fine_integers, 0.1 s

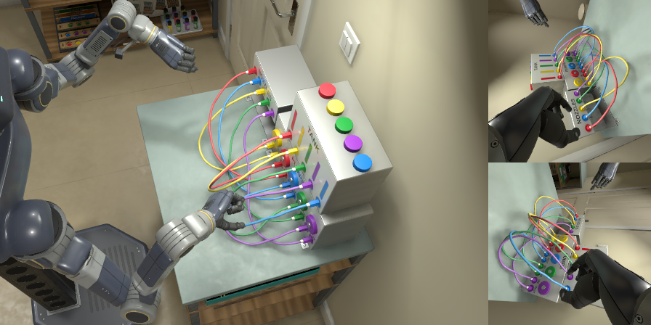R 521 -236 1130, 72 -20 -67, 27 96 0, 18, tips 15 24 124, 15 70 125, 6 44 74, -10 40 66, -21 39 60. L 528 283 1131, 72 18 -67, -25 97 0, 22, tips 15 -21 124, 15 -73 125, 7 -43 75, -10 -40 66, -21 -39 59. Base. Camera 331 -653 2194, 20 46 -87, 95 -30 6
52119,-23561,112994,3144,22863,-1364,1800,1487,2387,12438,1529,7021,12534,617,4354,7422,-960,4027,6633,-2121,3901,5958,52760,28334,113059,-2877,22870,1283,2180,1453,-2107,12407,1517,-7254,12521,664,-4321,7454,-977,-4018,6611,-2123,-3912,5936,0,0,0

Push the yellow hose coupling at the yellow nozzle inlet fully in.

done
